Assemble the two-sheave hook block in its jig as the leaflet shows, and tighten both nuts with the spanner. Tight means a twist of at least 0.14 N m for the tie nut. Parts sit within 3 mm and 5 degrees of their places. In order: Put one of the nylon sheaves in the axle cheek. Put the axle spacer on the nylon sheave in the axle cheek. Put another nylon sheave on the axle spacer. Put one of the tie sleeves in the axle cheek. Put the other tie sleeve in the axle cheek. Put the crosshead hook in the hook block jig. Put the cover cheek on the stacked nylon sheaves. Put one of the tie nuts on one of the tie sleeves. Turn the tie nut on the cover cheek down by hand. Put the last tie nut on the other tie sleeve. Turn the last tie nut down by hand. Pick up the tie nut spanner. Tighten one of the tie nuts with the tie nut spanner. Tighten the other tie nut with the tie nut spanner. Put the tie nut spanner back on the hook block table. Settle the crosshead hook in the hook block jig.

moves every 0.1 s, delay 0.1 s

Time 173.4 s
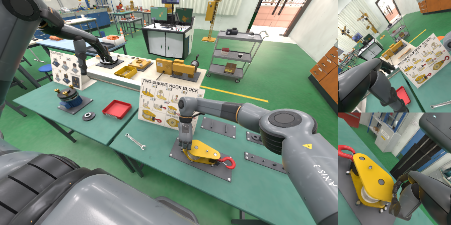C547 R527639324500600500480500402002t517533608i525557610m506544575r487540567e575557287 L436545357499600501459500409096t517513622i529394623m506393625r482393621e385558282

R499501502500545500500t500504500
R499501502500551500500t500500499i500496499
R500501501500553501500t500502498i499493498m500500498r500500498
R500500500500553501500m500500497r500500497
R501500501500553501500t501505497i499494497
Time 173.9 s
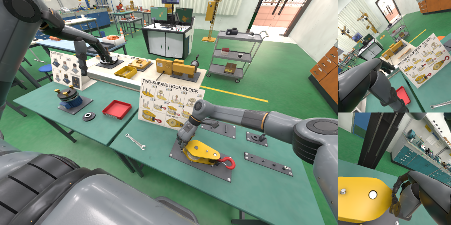C547 R527640325501600500411501455002t516532608i525557609m506544573r487540565e595556278 L436546357499600500459500409096t517513622i529394623m506393625r482393621e385559282

R501500501500552501500t502507497i499494497m500500497r500500497
R501501500500550500500m500500497r500500497
R501500499500540500500t503508497m500500497
R501500498500527501500m500500497r500500497
R500500498500514501500
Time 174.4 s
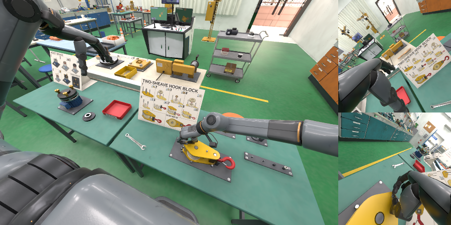C547 R528640326500600500405500531001t516532608i525556609m506544569r487540561e606548270 L436546357499600500459500409096t517513622i529394623m506393625r482393621e385559282

Rm500500497r500500497
hold
Rm500500497r500501498
R499501498500501500500
R499501498500507500500
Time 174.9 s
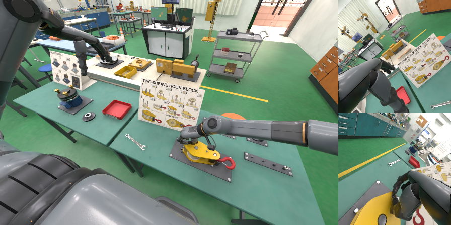C547 R528640325500600500407500536001t516533608i525556609m506544565r487541558e607547269 L436546357499600500459500409096t517513622i529394623m506393625r482393621e385559282

R500502498500516499500m500501498r500501499
R499503497499529499500
R499502496499539500500e451434523
R502502497500530500500e454449518
R503502498500514498500
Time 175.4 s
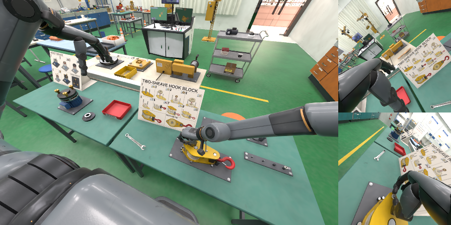C547 R528639325499600500434499575002t514533608i525556609m506545563r487542557e593525276 L436545357499600500459500409096t517513622i529394623m506393625r482393621e385558282

hold
Rt506508496r500501500
Rt505507497
Rt502502499i500497499
Rt499499500i500499500r500499500
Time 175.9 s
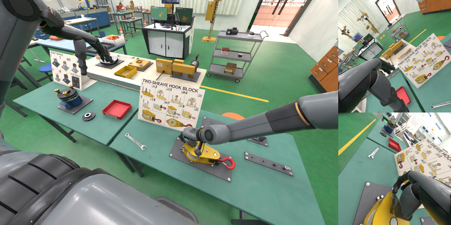C547 R528639326500600500437500578001t516533608i525557609m506545563r486543557e590523277 L436545357499600500459500409096t517513622i529394623m506393625r482393621e385558282

Rt499498500i500501500
Rt499497500i500502500
Rt499497500i500503500
Rt500495501i501505500m500500501
Rt501490502i501511500m500499505r500499505
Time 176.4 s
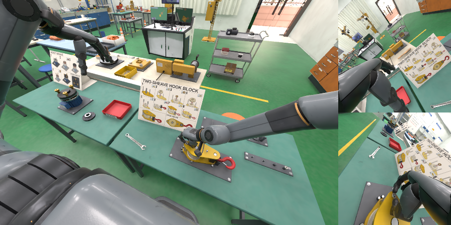C547 R528640325500600500437500577006t514530607i525560609m506545563r487542557e590523277 L436545357499600500459500409096t517513622i529394623m506393625r482393621e385558282

Rt503490502i501511500m500500506r500498506
Rt503491501i500506500m500500506r500499508
Rt503494500i500501500m500500506
R500494499t503496499i500498500m500499505r500500504
R500485499t502499500m500499504e507492493
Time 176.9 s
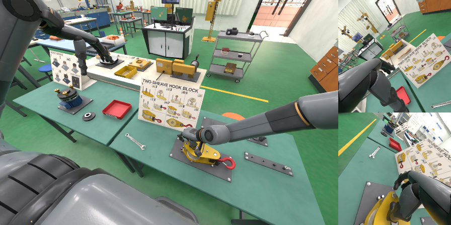C547 R528639325500600500437501577021t518519608i526569609m506544572r487540565e590522277 L436545357499600500459500409096t517513622i529394623m506393625r482393621e385558282

R500476500t500504500e507485490
R500472500t499506500e503479489
R500479500m500500501e500484492
Re500494496
R500499500
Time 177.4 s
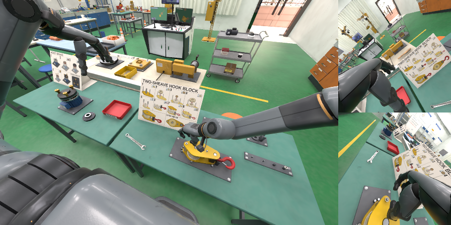C547 R529629325500600500437500577015t518525608i526568609m506544575r487540567e592515273 L436545357499600500459500409096t517513622i529394623m506393625r482393621e386558282

hold
Rt499500500i500499500
R500493500t500499500
R500485500t500502499i500496499m500500498r500500498
R500475500t500500499i500499500m500500499r500500501
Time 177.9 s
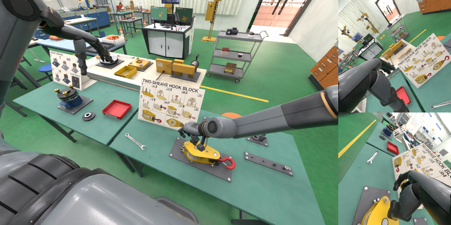C547 R528625325500600500437500577014t517525607i526566609m506544575r487540566e592512271 L436545357499600500459500409096t517513622i529394623m506393625r482393621e385558282

R500468500t500501500m500500501r500500501
R500465500m500500501r500500501
R500466500i500501500
R500477500
hold
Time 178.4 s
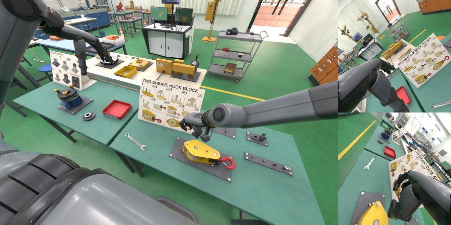C547 R528609325500600500437500577013t518526607i526566609m506544575r487540567e592501263 L436545357499600500459500409096t517513622i529394623m506393625r482393621e385558282

hold
hold
hold
R499499500
R497499500500500501500
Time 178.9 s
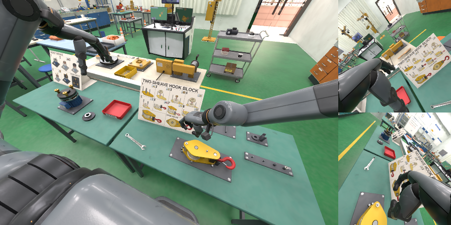C547 R528609325500600500437500577013t518526607i526566609m506544575r487540567e591501263 L436545357499600500459500409096t517513622i529394623m506393625r482393621e385558282

R493499501501499503500
R489498503501498504500
R485497504501498506500
R481496505502499507500
R479494506502499509500
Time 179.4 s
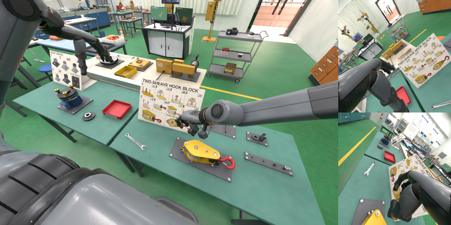C547 R521608327492600502435493576013t518526607i526566609m506544575r487540567e594506265 L436545357499600500459500409096t517513622i529394623m506393625r482393621e385558282

R478491507502499510500
R479488510503499511500
R480485514504500513500
R482483516505502514500
R487481519505503514500e521538499
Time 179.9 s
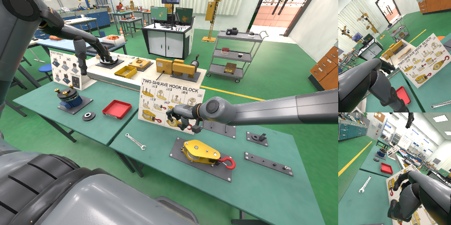C547 R510601333471596508438475575013t518526607i526566609m506544575r487540567e602520267 L436545357499600500459500409096t517513622i529394623m506393625r482393621e385558282

R493479523505505514500e522540496
R501479525505507513500e520542494
R510479528506508513500e519544491
R520481531505510513500e519546487
R531483533505512512500e518546484
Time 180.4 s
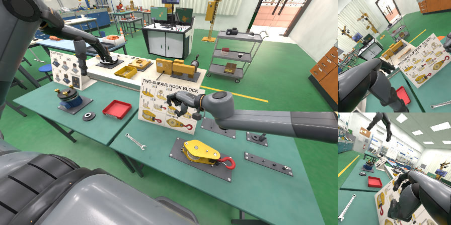C547 R512589348452585521456456578013t518526607i526566609m506544575r487540567e612541263 L436545357499600500459500409096t517513622i529394623m506393625r482393621e386558282

R542488532504514510500e516546480
R553493530503516509500e516546474
R563500526502517508500e513544472
R571508521501517506500e511543468
R579515516499518504500e509541465
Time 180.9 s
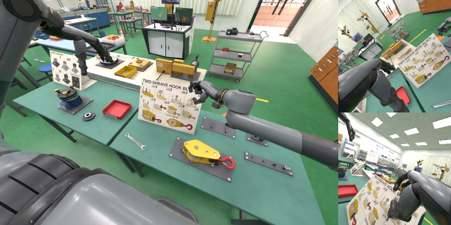C547 R542587363448576539487448584013t518526607i526566609m506544575r487540567e620563250 L436545357499600500459500409096t517513622i529394623m506393625r482393621e385558282

R584521508498518503500e507537462
R588526500497517501500e505533460
R592529491495517498500e503529458
R595528482493518495500e502523458
R594524473492517492500e501516459
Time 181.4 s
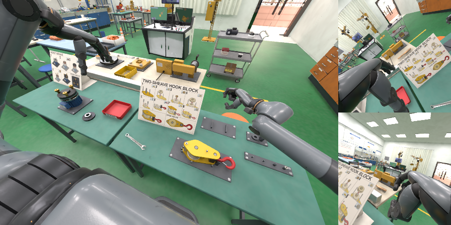C547 R590601360463580547514454588013t518526607i526566609m506544575r487540567e622578228 L436545357499600500459500409096t517513622i529394623m506393625r482393621e385558282

R589519465490514490500e501510461
R581515459488511489500e500507464
R571513454487508489500e499504467
R564511451487506490500e499501468
R555508450487504492500e499498470
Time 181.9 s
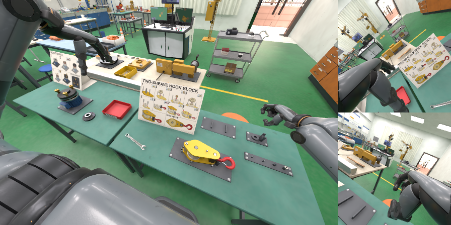C547 R632609337486593534524469592013t518526607i526566609m506544575r487540567e622581209 L436545357499600500459500409096t517513622i529394623m506393625r482393621e385558282

R546505450488502493500e498497473
R540502452489500493500e498496475
R533500455489499494500e498495479
R526498460490498495500e498495482
R521497464492497496500e498494484
